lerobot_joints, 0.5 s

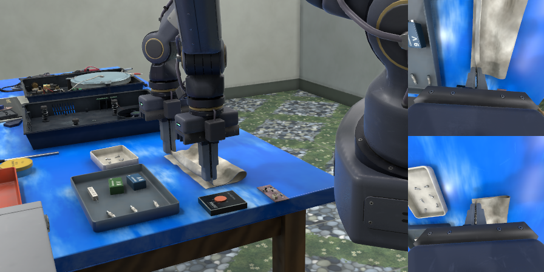R joints -6 67 -19 71 -4 43 44, 583 -207 27, 0 0 -100, -66 -75 0, 2. L joints -22 74 15 84 -50 44 29, 437 -88 26, 0 0 -100, -66 -75 0, 3. Torso joints 415. Camera 70 741 389, 39 -87 -30, -92 -40 -5
{"right_j1.pos": -6.2, "right_j2.pos": 67.2, "right_j3.pos": -18.6, "right_j4.pos": 70.9, "right_j5.pos": -4.1, "right_j6.pos": 42.5, "right_j7.pos": 43.5, "right_grip.pos": 2, "left_j1.pos": -22.4, "left_j2.pos": 74.3, "left_j3.pos": 14.6, "left_j4.pos": 84.3, "left_j5.pos": -49.7, "left_j6.pos": 43.9, "left_j7.pos": 29.1, "left_grip.pos": 2, "t1.pos": 415.3}

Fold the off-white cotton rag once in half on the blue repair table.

{"right_j1.pos": -6.1, "right_j2.pos": 67.2, "right_j3.pos": -18.6, "right_j4.pos": 70.9, "right_j5.pos": -4.1, "right_j6.pos": 42.6, "right_j7.pos": 43.4, "right_grip.pos": 27, "left_j1.pos": -22.3, "left_j2.pos": 74.3, "left_j3.pos": 14.7, "left_j4.pos": 84.0, "left_j5.pos": -49.6, "left_j6.pos": 44.2, "left_j7.pos": 28.9, "left_grip.pos": 27, "t1.pos": 415.3}
